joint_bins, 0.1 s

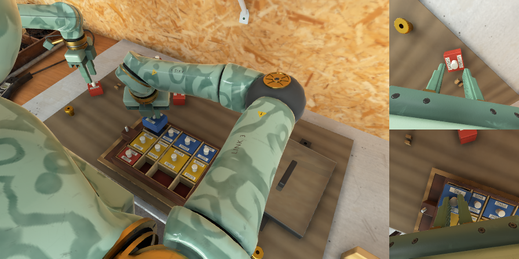R joints 106 3 -100 102 -133 87 45, 454 89 117, 26 16 -95, 53 -85 0, 15. L joints 117 69 -118 99 118 -88 -7, 498 415 92, 0 0 -100, 88 48 0, 36. Torso joints 221. Base. Camera 114 -270 639, 53 34 -78, 54 -84 0

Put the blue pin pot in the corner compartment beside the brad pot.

127 128 127 128 127 127 128 20 128 128 128 128 128 128 128 83 128 128 128 128
